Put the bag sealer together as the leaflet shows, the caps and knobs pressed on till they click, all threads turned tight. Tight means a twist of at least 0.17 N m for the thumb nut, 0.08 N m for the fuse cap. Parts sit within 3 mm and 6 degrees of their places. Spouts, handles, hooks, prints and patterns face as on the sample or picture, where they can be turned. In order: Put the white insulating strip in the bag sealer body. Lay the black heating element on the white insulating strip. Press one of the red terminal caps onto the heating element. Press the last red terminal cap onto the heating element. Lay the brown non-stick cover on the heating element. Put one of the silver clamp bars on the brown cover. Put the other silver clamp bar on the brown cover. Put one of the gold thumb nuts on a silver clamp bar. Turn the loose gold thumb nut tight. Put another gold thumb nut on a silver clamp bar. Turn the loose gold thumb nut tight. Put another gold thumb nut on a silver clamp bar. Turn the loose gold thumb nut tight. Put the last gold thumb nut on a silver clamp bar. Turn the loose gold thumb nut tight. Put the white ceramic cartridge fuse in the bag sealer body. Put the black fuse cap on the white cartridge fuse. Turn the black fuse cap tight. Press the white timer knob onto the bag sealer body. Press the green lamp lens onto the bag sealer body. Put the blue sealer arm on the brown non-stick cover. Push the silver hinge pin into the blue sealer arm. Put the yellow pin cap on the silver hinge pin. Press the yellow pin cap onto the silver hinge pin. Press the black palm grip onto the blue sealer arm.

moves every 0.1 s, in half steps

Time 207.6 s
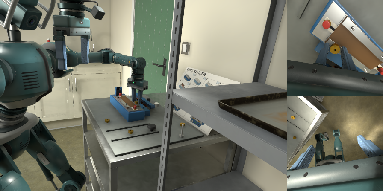C519 R453527394500600500479500402110e393486349 L497597511500600500415500552031e445543566

L500500500500386500500
L500500500500388500500
L500500500500388500500
L500500500500388500500
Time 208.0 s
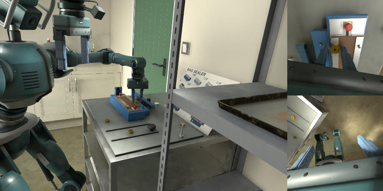C519 R453527394500600500479500402110e393486349 L497597511500600500404500471031e445544566

L500500500502388501500e502494501
L500500500502388501500
L500500500501388498500
L500500500501388498500
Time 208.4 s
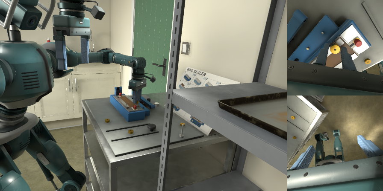C519 R453527394500600500479500402110e393486349 L497597511500600500457500410031e445543566

L500500500500388500500
L500500500500388500500
L500500500500388500500
L500500500500386500500e502492501
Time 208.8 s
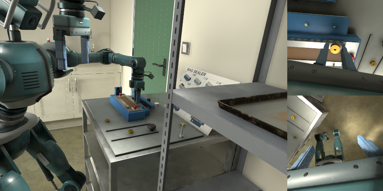C519 R453527394500600500479500402110e393486349 L497597511500600499538499408031e445544567

L500500500502388501500
L500500500502390501500
L500500500501388498500
L500500500501386498500
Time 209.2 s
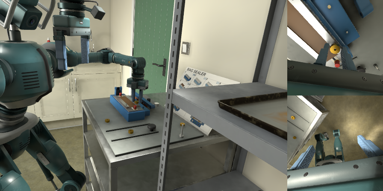C519 R453527394500600500479500402110e393485349 L497597511501600499594499466031e445543567

L500500500500388500500
L500500500500392500500
L500500500500412500500
L500500500500440500488
